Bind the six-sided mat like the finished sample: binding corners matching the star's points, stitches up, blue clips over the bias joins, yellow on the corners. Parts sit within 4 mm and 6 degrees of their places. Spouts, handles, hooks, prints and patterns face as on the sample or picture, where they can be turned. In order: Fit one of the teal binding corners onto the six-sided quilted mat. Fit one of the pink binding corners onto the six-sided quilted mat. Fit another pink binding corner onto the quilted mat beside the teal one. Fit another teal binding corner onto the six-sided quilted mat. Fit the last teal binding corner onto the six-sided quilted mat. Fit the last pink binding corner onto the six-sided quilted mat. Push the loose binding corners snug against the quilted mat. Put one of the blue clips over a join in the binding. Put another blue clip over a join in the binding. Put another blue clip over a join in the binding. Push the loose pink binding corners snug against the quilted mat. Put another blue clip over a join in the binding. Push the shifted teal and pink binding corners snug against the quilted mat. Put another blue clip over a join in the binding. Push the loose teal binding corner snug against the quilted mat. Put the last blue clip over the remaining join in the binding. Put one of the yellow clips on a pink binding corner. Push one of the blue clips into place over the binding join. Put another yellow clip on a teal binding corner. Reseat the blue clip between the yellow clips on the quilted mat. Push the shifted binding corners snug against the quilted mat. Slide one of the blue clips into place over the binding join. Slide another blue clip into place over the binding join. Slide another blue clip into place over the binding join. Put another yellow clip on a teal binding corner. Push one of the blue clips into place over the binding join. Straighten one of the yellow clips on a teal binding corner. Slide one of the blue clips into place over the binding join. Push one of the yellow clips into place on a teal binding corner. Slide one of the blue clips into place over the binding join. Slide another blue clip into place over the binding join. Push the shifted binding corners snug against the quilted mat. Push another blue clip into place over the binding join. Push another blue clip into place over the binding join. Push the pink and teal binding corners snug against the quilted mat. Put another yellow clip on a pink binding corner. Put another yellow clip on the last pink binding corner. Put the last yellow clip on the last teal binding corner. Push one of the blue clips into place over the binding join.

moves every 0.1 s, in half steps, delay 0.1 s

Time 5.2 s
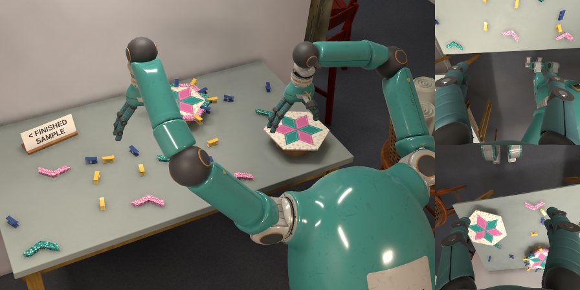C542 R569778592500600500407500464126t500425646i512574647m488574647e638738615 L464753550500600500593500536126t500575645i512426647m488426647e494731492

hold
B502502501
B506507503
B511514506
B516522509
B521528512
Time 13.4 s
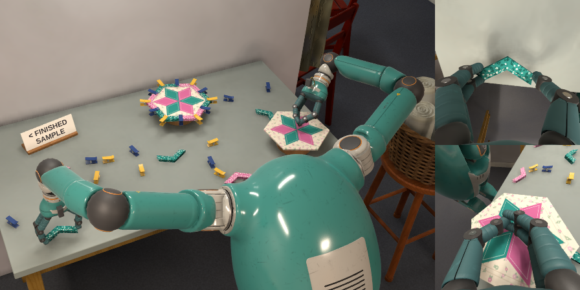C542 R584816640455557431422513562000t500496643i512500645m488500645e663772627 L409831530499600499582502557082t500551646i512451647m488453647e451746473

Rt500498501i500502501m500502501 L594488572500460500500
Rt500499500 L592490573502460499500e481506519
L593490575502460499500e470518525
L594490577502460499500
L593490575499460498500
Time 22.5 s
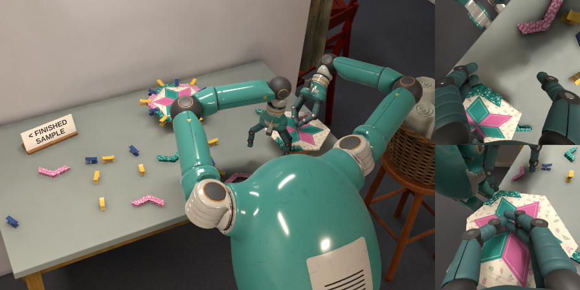C542 R583818641455557431422513562000t500493644i512502646m488502646e662773628 L557823612496600493405499533102t500560645i512442646m488441646e488771592

Rm500499500 L450480495500496500500e451460477
L421492493500494500500
L394500489502490499500
L378504489502490499500
L373502489500490500500
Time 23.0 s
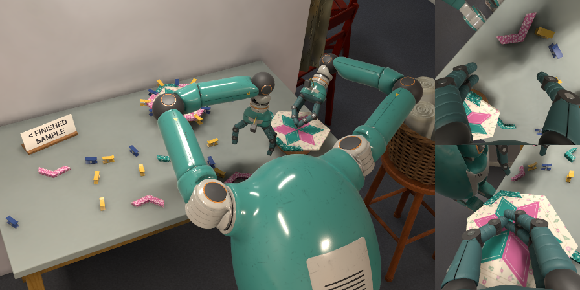C542 R583818641455557431422513562000t500493644i512502646m488502646e662773628 L541820610497600494404499528102t500560645i512441646m488441646e473767586

Rt500502500 L373502489500490500500
L373502487500488500500
L371502488500488500500
L373504487503490501500
L373504489503490501500
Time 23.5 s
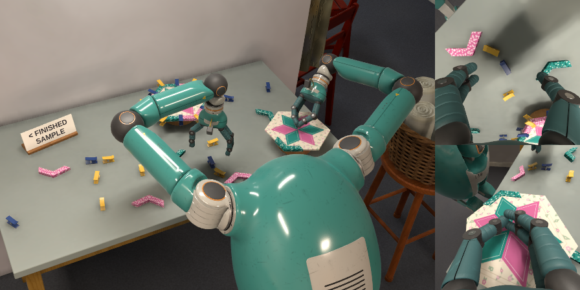C542 R583818641455557431422513562000t500493645i512502646m488502646e662773628 L503820608498600495401499517102t500560645i512441646m488441646e443770562

L373502489500490500500
L373502489500488500500
L371504488503488501500e463500420
L373504487503490501500e472500427
L375506488500490500500e479500436
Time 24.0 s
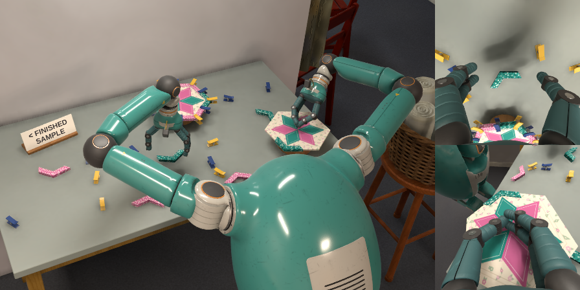C542 R583818641455557431422513562000t500494645i512502646m488502646e662773628 L472821605499600497400499508102t500560645i512441646m488441646e433771544

L373506489500488500500
L371506488503488501500
L373508487503490501500
L373510487503490501500
L373510489503490501500
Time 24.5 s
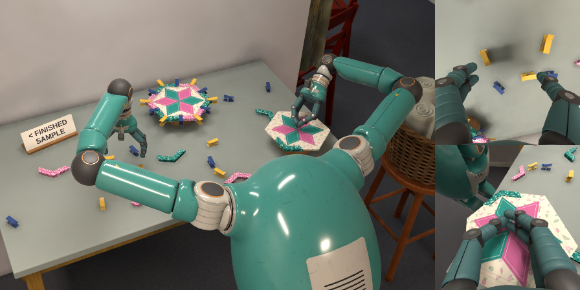C542 R583818641455557431422513562000t500494645i512502646m488502646e662774628 L434823602500600498400500497102t500560645i512441646m488441646e428773528

L375512488500488500500
L373512489500488500500
L376516490503490501500e502508520
L379516491503490501500e506506533
L391518491501490502500
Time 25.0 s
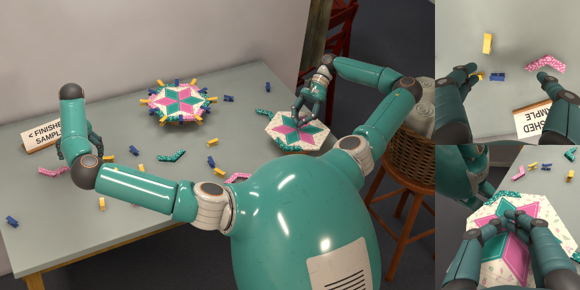C542 R583818641455557431422513562000t500494645i512502646m488502646e662773628 L400826599502600499401502487102t500560645i512441646m488441646e428775532

L413518495501492502500
L444516498
L470514498
L488508499
L496502502
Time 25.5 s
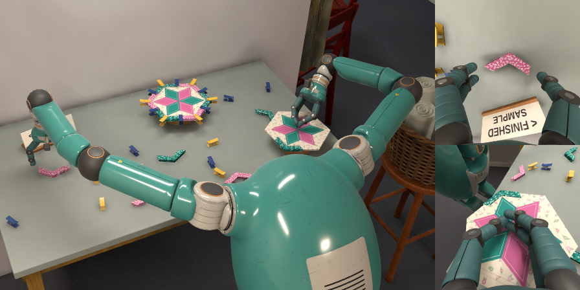C542 R583818641455557431422513562000t500494645i512502646m488502646e662773628 L383831598502600500402502482102t500560645i512441646m488441646e431778541

hold
hold
hold
hold
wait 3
L500510500500498500500
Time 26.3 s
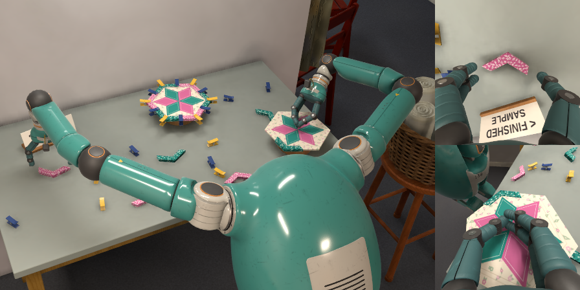C542 R583818641455557431422513562000t500494645i512502646m488502646e662773628 L383831598501600500402501482102t500560645i512441646m488441646e431778541

L497522499
L497534499
L498540501
Rt500502499 L500534500
L500522500
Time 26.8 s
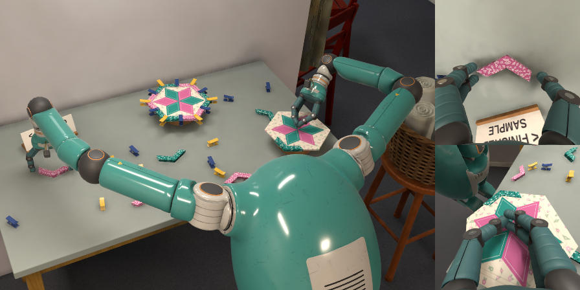C542 R583818641455557431422513562000t500494645i512502646m488502646e662773628 L382838598501600500402501481102t500560645i512441646m488441646e430781541

L500510500
hold
L500504500500500500500
hold
hold
Lt500495500i500505500m500505500
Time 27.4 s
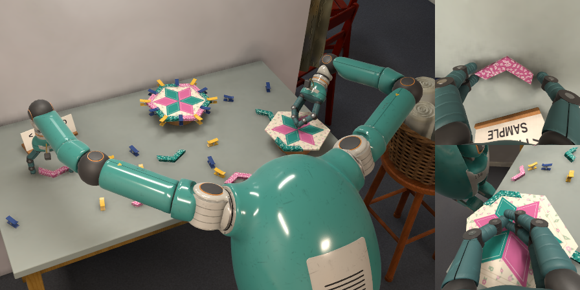C542 R583818641455557431422513562000t500494645i512502646m488502646e662773628 L383840598501600500402501481102t500560645i512441646m488441646e430782540

Lt500487500i500513500m500513500
hold
Lt500499501i500502501m500502501
Lt500497501i500502501m500502501
Lt500494501i500504501m500504501
L500506500t500491500i500506500m500507500
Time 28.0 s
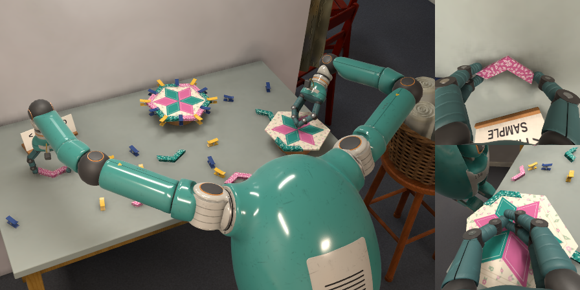C542 R583818641455557431422513562000t500494645i512502646m488502646e662773628 L383840598501600500402501481087t500554646i512449647m488449647e430782540

Lt500490500i500507500m500508500
Li500508500m500509500
Lt500491500i500509500
Lt500490500i500508500
L500504500i500508500m500508500
L499490498
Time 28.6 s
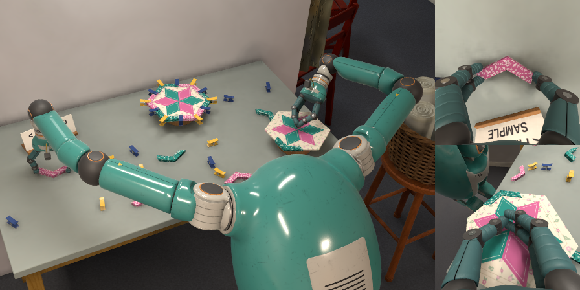C542 R583818641455557431422513562000t500494645i512502646m488502646e662773628 L383840598501600500402501481083t500551646i512451647m488451647e430782540

L502476499
L516468505500504500500
L538470511500510500500
L569476517500520500500
L594480522500528500500
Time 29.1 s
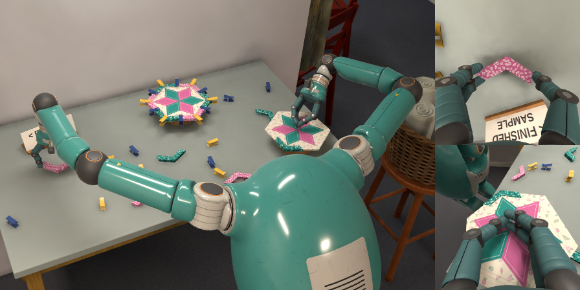C542 R583818641455557431422513562000t500494645i512502646m488502646e662773628 L391833600501600500401501489082t500551646i512451647m488453647e429778536

L612482526500532500500
L621482530500534500500
L625484533499536498500
L624486531501536497500
L625488530501536497500e506490519
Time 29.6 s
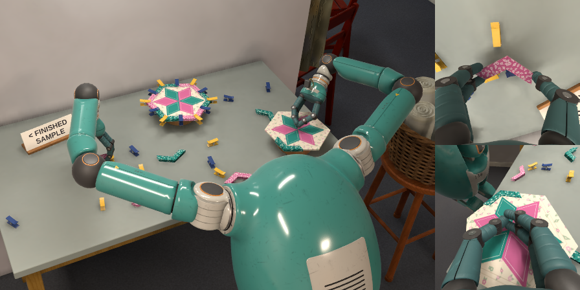C542 R583818641455557431422513562000t500494645i512502646m488502646e662773628 L422828607500600500402500520082t500551646i512451647m488453647e429776532

L625488530499536498500
L626488532500538500500
L622490532500536500500
L625490533499536498500
L624490531499536498500
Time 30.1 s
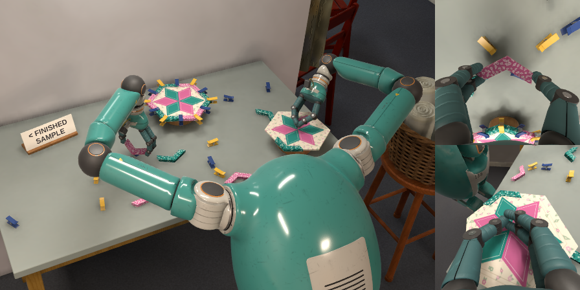C542 R583818641455557431422513562000t500494645i512502646m488502646e662773628 L456825615500600500415500552082t500551646i512451647m488453647e432775544

L624490531502536499500e533496569
L624492531502536499500e538494570
L624492531500536500500e546496577
L624494531499536498500e552498579
L626492532499536498500e561496579
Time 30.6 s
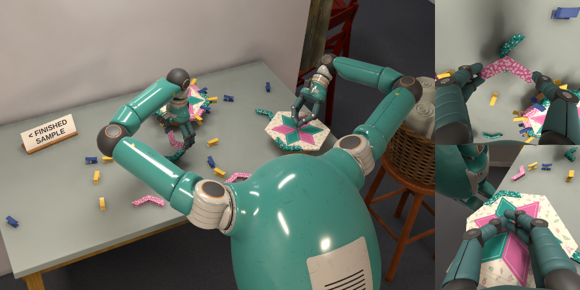C542 R583819641455557431422513562000t500494645i512502646m488502646e662773628 L489823623500600500437500577082t500551646i512451647m488453647e444774564

L624492531500536500500e570494576
L624494531500536500500
L624498531500534500500
L624500531502534499500
L624502531502536499500
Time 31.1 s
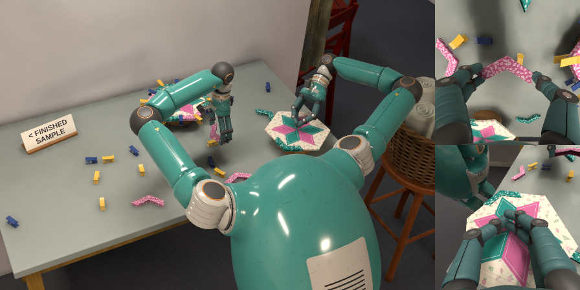C542 R583818641455557431422513562000t500494645i512502646m488502646e662773628 L520822630500600500462500593082t500551646i512451647m488453647e461773580

L621502530502536499500
L618504529500536500500
L600506525500530500500
L581508520502522499500
L552512508502512499500
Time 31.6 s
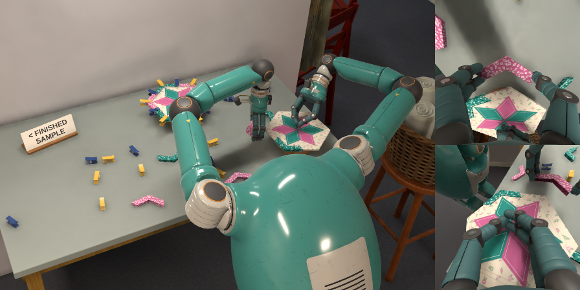C542 R583818641455557431422513562000t500494645i512502646m488502646e662773628 L552823637500600500493500600082t500551646i512451647m488453647e492773593

L529514498
L512508496502502499500
L504504498
hold
hold
R502512499 L504500498500498509500
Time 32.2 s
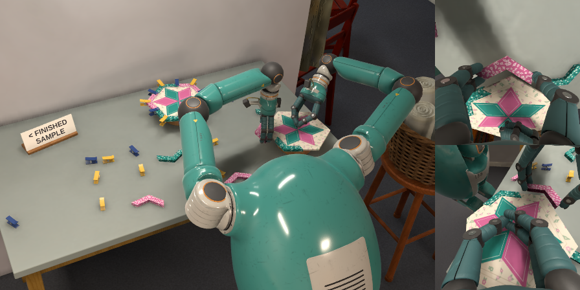C542 R583818641455557431422513562000t500494645i512502646m488502646e662773628 L556825637500600500496500600082t500551646i512451647m488453647e495774594

R503524501 L508500498498498517500
R503524501 L512500496499500514500
R501516502 L509500495
R500514500 L511500494
R502510499 L517500493
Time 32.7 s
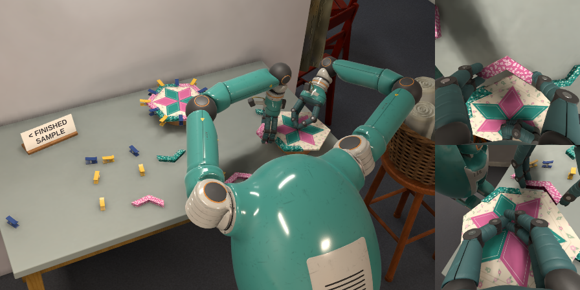C542 R583822641455557431422512562000t500493645i512502646m488500645e662774629 L557825636492600500495500600082t500551646i512451647m488453647e501773594

R504494500m500502501 L515500494
R503480501
R500480500
R499490498
hold
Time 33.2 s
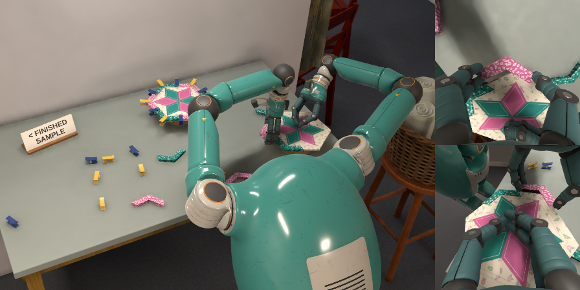C542 R584819641455557431422513562000t500494645i512502646m488502646e663774628 L560825635492600500496500600082t500551646i512451647m488453647e502773594

hold
Lt500505500i500496500m500493500
Lt500507499i500494499
Lt500509498i500493499m500493499
Lt500507499m500493499
Lt500502500i500499500
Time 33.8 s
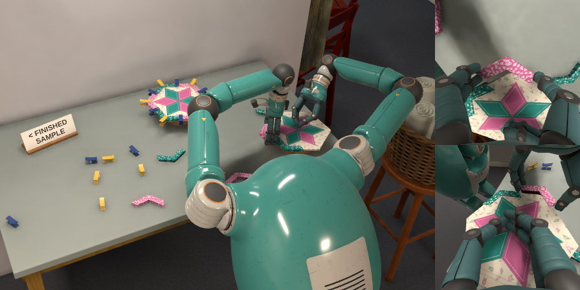C542 R584819641455557431422513562000t500494645i512502646m488502646e663774628 L560825635492600500496500600095t500558645i512445646m488446646e502773594

Li500502501m500497500
Lt500499501i500503501m500498500
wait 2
Lt500501500m500499500
Lt500502500
hold
L497500499500498500500t500504500m500497501
L486502491500484500500
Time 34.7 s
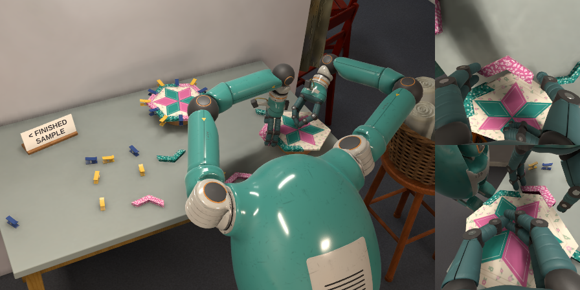C542 R584819641455557431422513562000t500494645i512502646m488502646e663774628 L559825635492600500495500600100t500561645i512447647m488441646e502773594

L474504482502472499500
L473504483502480499500
L476500490500492500500
L475500500
R500502500 L472500511
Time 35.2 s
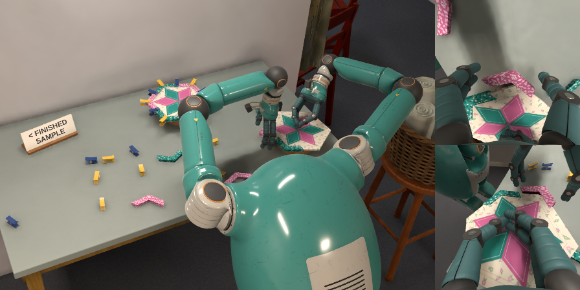C542 R584819641455557431422513562000t500494645i512502646m488502646e663774628 L553826632492600499481499598103t500563645i512447647m488439647e494773593

R500512500 L466500530
R503522501 L465500549
R503522501 L472500554
R501516502 L483500548
L497500540
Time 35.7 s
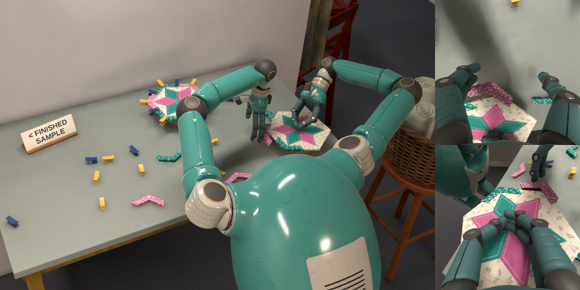C542 R584822641455557431422512562000t500494645i512502646m488501644e662774628 L545826643492600499481500598103t500563645i512447647m488439647e495773594

R503512501 L508500532
L512500523
L511500517
L514500513
L517500511
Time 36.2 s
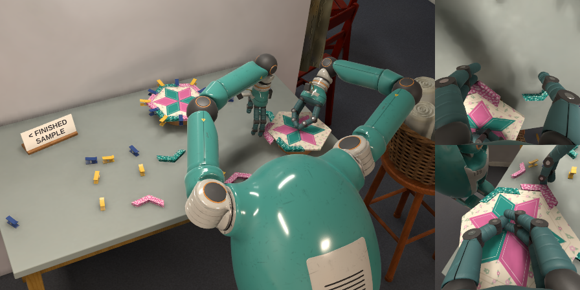C542 R584822641455557431422512562000t500493645i512502646m488500644e662775629 L548826649492600499481500598103t500563645i512447647m488439647e501774594

Rt500501499m500503502 L518500508
L516500505
hold
R502508499
R502494499 L495500498
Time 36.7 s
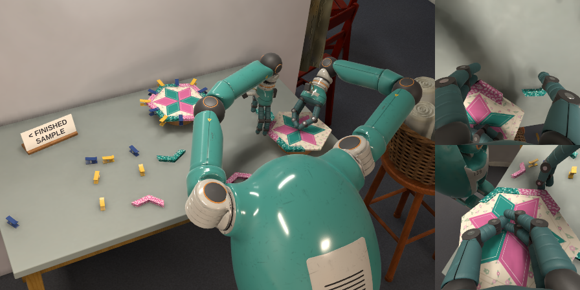C542 R584822641455557431422513562000t500493645i512502646m488499644e662775628 L551826650492600499482499598103t500563645i512447647m488439647e506774595

R502478499e502484495 L491500496
R500478500m500502501e502484495 L493500495
Re501492497 L496500497
R500500500
hold
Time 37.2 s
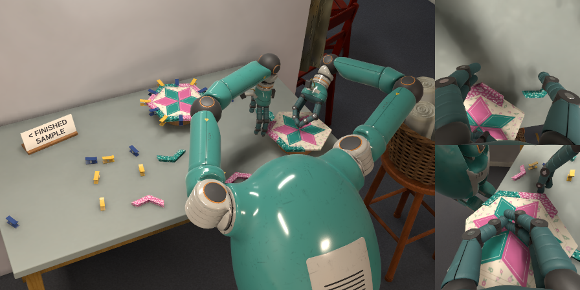C542 R584819641455557431422513562000t500493644i512502646m488502645e662772628 L550826649492600499481499598103t500563645i512447647m488439647e504774595

R500498500t500501500i500501500 Lt500493500i500504500m500503500
R500488500t500488503i500513503m500514504 L493494499t500492500i500505500m500504500
R500480500t500470505i500538504m500537505 L487484498
R500484500t500449501i500553501m500552502 L484474495502504499500t500496500i500505500m500504500
Rm500541499 L481468490504508498500i500505500m500504500
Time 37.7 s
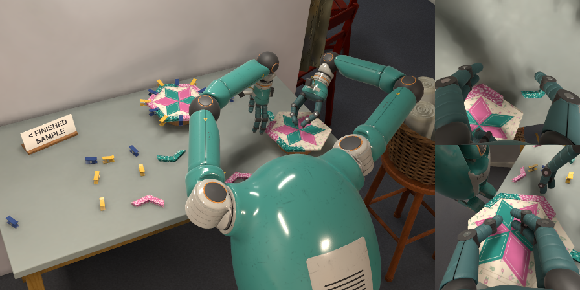C542 R584816641455557431422513562046t500468649i512531650m488531651e663772628 L548823649492600500483499598091t500556645i512452647m488442647e501772594

R497502499t500472496i500528496m500529496 L463474474507518496500t500498500i500505500m500504500
R492504498503500501500i500513497 L441486459511528494500t500497500i500505500m500504500
R475500487509496500500 L419492444513538495500t500496500i500505500m500504500
R453492473516494500500 L408492436516544496500t500496500i500505500m500504500
R428486459525490500500 L407494432518544495500t500496500i500505500m500504500
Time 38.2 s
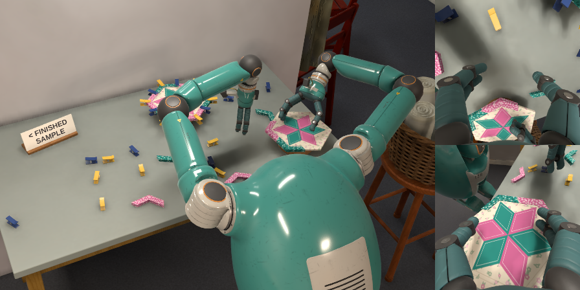C542 R580816639456560433421510561101t500440645i512558647m488559647e662772628 L533818640497599511506489599082t500552645i512458647m488448647e480770589

R410482451531486499500 L404494432519546497500t500496500i500505500m500504500
R400482445533482498500 L405494433518546499500t500496500i500505500m500505500
R395482441535482497500 L405494433519546501500t500496500i500505500
R395484441535482497500e413478540 L404494436522544502500t500496500i500505500m500505500e400504382
R396484443533480498500e396470538 L405494438522542504500t500496500i500505500m500505500
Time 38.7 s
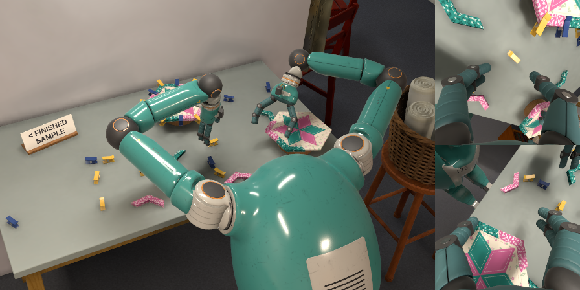C542 R553811624467580450412494548102t500440645i512559647m488559647e645768638 L505816621508595531548469582069t500546645i512466647m488454647e441773559

R393488442532478496500e380470535 L402492437523542506500t500495500i500505500m500505500
R392492440534478495500e366464525 L400494438524544507500t500495500i500505500m500505500
R393492442533478494500e360458510 L401494440524542510500t500495500i500505500m500505500
R393494442532476492500e349460495 L401494440525540512500t500495500i500505500m500505500
R393498442530476493500e344462477 L400492441527540513500t500495500i500505500m500505500
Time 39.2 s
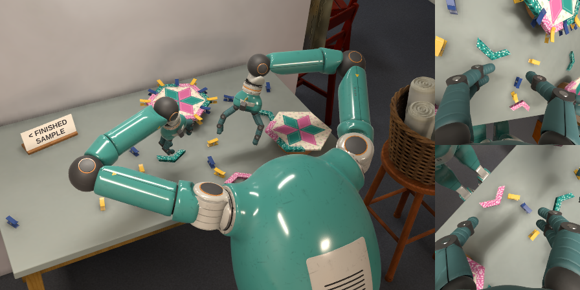C542 R524809608481594471404488525102t500440645i512559647m488559647e609758643 L479814605516586548577459549056t500539645i512473647m488461647e427772516

R395502441529476491500e347466460 L400494441527540513500t500495500i500505500m500505500
R399504443528476489500e355472447 L408496439527538513500t500495500i500505500m500505500
R404506445527478490500e365478435 L415496439528534514500t500495500i500505500m500505500
R417510452522480490500e386486432 L418496437527532517500t500495500i500505500m500505500e556472397
R428512459519482492500 L419496435528532519500t500495500i500505500m500505500e548502408
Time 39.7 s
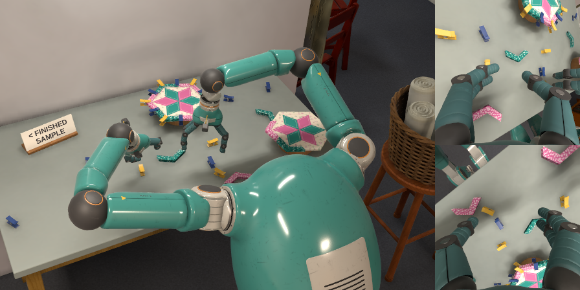C542 R501810595493599490400494504102t500440645i512559647m488559647e577752632 L457813591523576561591461514043t500533645i512479647m488467647e436761484

R442512468514486492500 L420498432530532518500t500495500i500505500m500505500e540526419
R461510478509490495500 L419502430531532520500t500495500i500505500m500505500e535534431
R478506489506494499500 L423506433529530521500t500495500i500505500m500506500e528540446
R491502496 L432510441527526520500t500495500i500505500m500506500e520536462
L446508454522520515500t500495500i500505500m500506500e513532475
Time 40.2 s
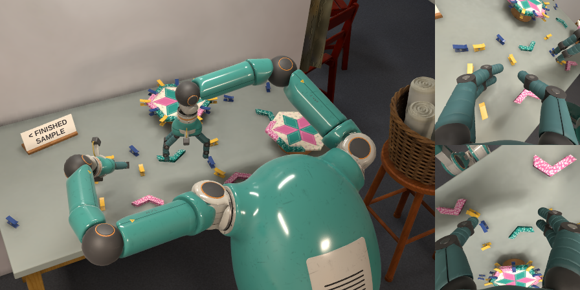C542 R489813589499600500400499493102t500440645i512559647m488559647e559752618 L434813572530561573595480478027t500525645i512486647m488475647e448769462

L465508469516512512500t500495500i500505500m500506500e508526485
L481506481508506507500t500495500i500505500m500506500e504520491
L492502493502502504500t500495500i500506500m500506500
Lt500495500i500506500m500506500
Lt500495500m500506500
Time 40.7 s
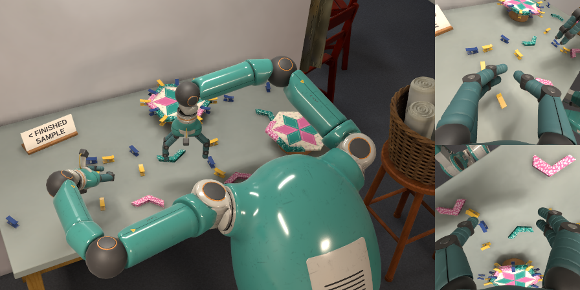C542 R489813589499600500400499494102t500440645i512559647m488559647e559752619 L429814568531557576595487471012t500518645i512494647m488483647e449773460

Lt500495500m500506500
Lt500495500m500506500
Lt500495500m500506500 B499501500
Lt500495500m500506500 B498506500
Lt500495500m500506500 B496512500
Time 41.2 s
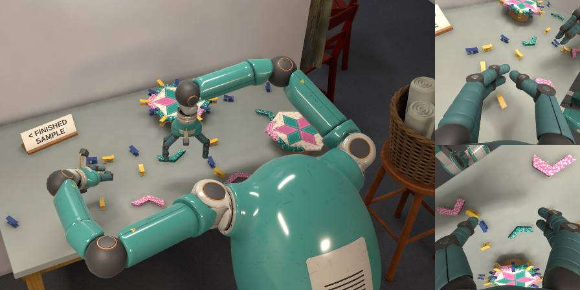C542 R489813589498600500400498494102t500440645i512559647m488559647e559752618 L429813568531557576595487471000t500510645i512496647m488491647e449773459

Lt500495500 B494519500
Lt500498499i500502499m500503499 B492525500
Lt500490495i500508496m500509496 B490530499
Lt500483491i500513493m500514493 B489533499
Lt500477487i500518490m500518490 B489534499
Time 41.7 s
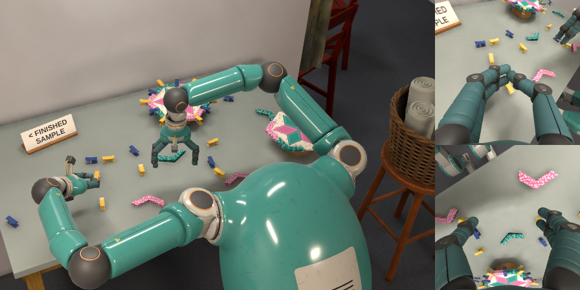C542 R480813580499600500400499494102t500440645i512559647m488559647e551752611 L420814559531557576595487471000t500506644i512498646m488497646e441773452

Lt500485492i500512494m500512494 B489534500
Lt500493496i500507497m500506497 B489532500
Lt500500499i500501500m500501500 B491528500
Lt500503500i500499500m500498500 B493523499
Li500499500 B494517499
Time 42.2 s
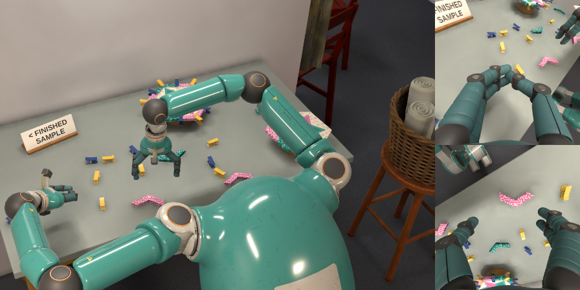C542 R466813567499600500400499494102t500440645i512559647m488559647e536752596 L406814546531557576595487471000t500505644i512498646m488498646e426773437

B496511500
R503500501
hold
Lm500501500
hold
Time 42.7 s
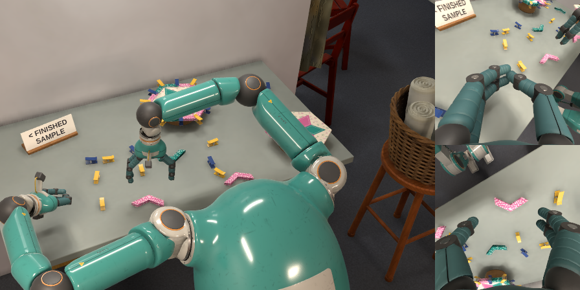C542 R465813565499600500400499494102t500440645i512559647m488559647e535752594 L404814544531557576595487471000t500506644i512497646m488497645e424773435

hold
Lt500499500
hold
hold
R500514500 L503498496i500501500
R497532499 L504498495
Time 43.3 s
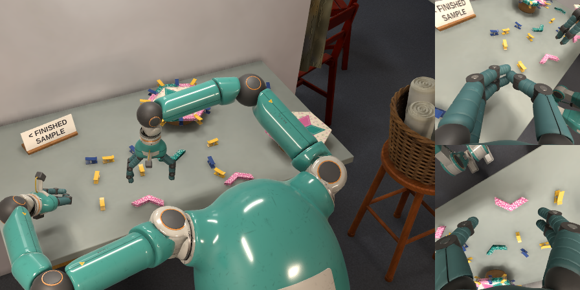C542 R464814565499600500400499494102t500440645i512559647m488559647e534752594 L404813544531557576595487470000t500506644i512497646m488497646e424773435

R497556499 Lm500501500
R497572499 L502500499t500499500
R498566501
R498544501e492518502
R500520500e497504499
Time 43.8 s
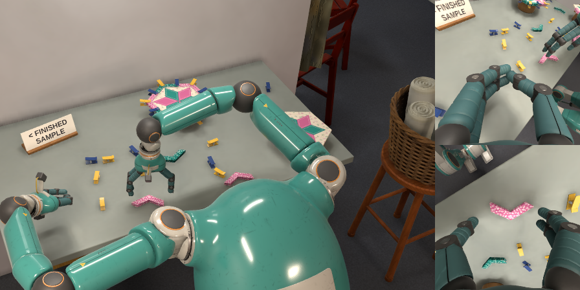C542 R464828565499600500400499494102t500440645i512559647m488559647e532759596 L405813543531557576595487471000t500506644i512497646m488497646e425773434

R500506500
R500500500
hold
R499502498499498498500
R496510497
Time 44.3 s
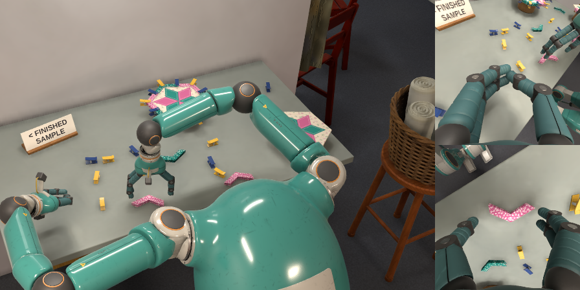C542 R464829565499600500400499494102t500440645i512559647m488559647e532760596 L405813543531557576595487471000t500506644i512497646m488497646e425773434

R493522495500498500500
R494538497500498500500
R496546497
R499538498
R500524500
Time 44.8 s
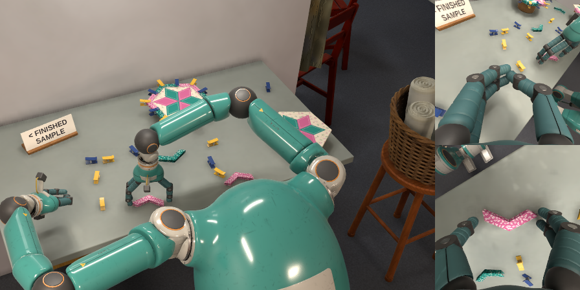C542 R462838564499600500400499492102t500440645i512559647m488559647e529766596 L405813543531557576595487471000t500506644i512497646m488497646e425773434

R502512499
hold
R500504500
hold
Rt500506500i500496500m500496500
Rt500513500i500488500m500488500
hold
